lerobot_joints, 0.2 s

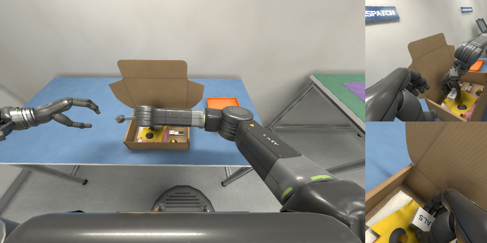R joints 69 -5 -88 83 30 -86 83, 452 156 853, -1 -1 -100, 100 9 -1, 35, tips 15 20 124, 21 71 125, 4 71 125, -13 70 122, -28 67 110. L joints 76 102 -87 114 -20 39 117, 364 342 1021, 16 -57 -81, -74 47 -48, 44, tips 15 -17 124, 21 -76 125, 4 -76 125, -13 -76 122, -28 -78 110. Torso joints 299. Base. Head 0 52. Camera 83 4 1381, 59 0 -81, 0 -100 0
{"right_j1.pos": 68.8, "right_j2.pos": -5.4, "right_j3.pos": -88.1, "right_j4.pos": 82.7, "right_j5.pos": 30.2, "right_j6.pos": -86.2, "right_j7.pos": 83.1, "right_grip.pos": 37, "right_thumb_x.pos": 15.1, "right_thumb_y.pos": 20.4, "right_thumb_z.pos": 124.5, "right_index_x.pos": 21.0, "right_index_y.pos": 70.6, "right_index_z.pos": 125.1, "right_middle_x.pos": 4.0, "right_middle_y.pos": 70.7, "right_middle_z.pos": 125.2, "right_ring_x.pos": -13.3, "right_ring_y.pos": 70.3, "right_ring_z.pos": 121.8, "right_little_x.pos": -27.9, "right_little_y.pos": 67.5, "right_little_z.pos": 109.7, "left_j1.pos": 76.1, "left_j2.pos": 102.3, "left_j3.pos": -87.2, "left_j4.pos": 113.5, "left_j5.pos": -19.5, "left_j6.pos": 39.4, "left_j7.pos": 116.6, "left_grip.pos": 46, "left_thumb_x.pos": 15.0, "left_thumb_y.pos": -17.2, "left_thumb_z.pos": 124.1, "left_index_x.pos": 21.1, "left_index_y.pos": -75.9, "left_index_z.pos": 125.1, "left_middle_x.pos": 4.1, "left_middle_y.pos": -76.1, "left_middle_z.pos": 125.5, "left_ring_x.pos": -12.7, "left_ring_y.pos": -76.4, "left_ring_z.pos": 121.8, "left_little_x.pos": -27.6, "left_little_y.pos": -78.2, "left_little_z.pos": 109.6, "t1.pos": 299.4, "forward.pos": 0.0, "left.pos": 0.0, "turn_left.pos": 0.0, "pan.pos": 0.0, "tilt.pos": 51.6}

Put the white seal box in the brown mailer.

{"right_j1.pos": 68.5, "right_j2.pos": -5.4, "right_j3.pos": -88.4, "right_j4.pos": 82.3, "right_j5.pos": 29.9, "right_j6.pos": -85.8, "right_j7.pos": 83.1, "right_grip.pos": 22, "right_thumb_x.pos": 15.0, "right_thumb_y.pos": 32.9, "right_thumb_z.pos": 122.1, "right_index_x.pos": 20.4, "right_index_y.pos": 64.3, "right_index_z.pos": 124.3, "right_middle_x.pos": 4.2, "right_middle_y.pos": 67.2, "right_middle_z.pos": 124.3, "right_ring_x.pos": -13.3, "right_ring_y.pos": 69.1, "right_ring_z.pos": 121.6, "right_little_x.pos": -27.8, "right_little_y.pos": 67.3, "right_little_z.pos": 109.7, "left_j1.pos": 76.1, "left_j2.pos": 102.3, "left_j3.pos": -87.2, "left_j4.pos": 113.5, "left_j5.pos": -19.5, "left_j6.pos": 39.4, "left_j7.pos": 116.6, "left_grip.pos": 46, "left_thumb_x.pos": 15.1, "left_thumb_y.pos": -17.3, "left_thumb_z.pos": 124.2, "left_index_x.pos": 21.1, "left_index_y.pos": -75.9, "left_index_z.pos": 125.1, "left_middle_x.pos": 4.2, "left_middle_y.pos": -76.1, "left_middle_z.pos": 125.5, "left_ring_x.pos": -12.0, "left_ring_y.pos": -77.1, "left_ring_z.pos": 121.1, "left_little_x.pos": -27.6, "left_little_y.pos": -78.1, "left_little_z.pos": 109.6, "t1.pos": 299.4, "forward.pos": 0.0, "left.pos": 0.0, "turn_left.pos": 0.0, "pan.pos": 0.0, "tilt.pos": 51.6}
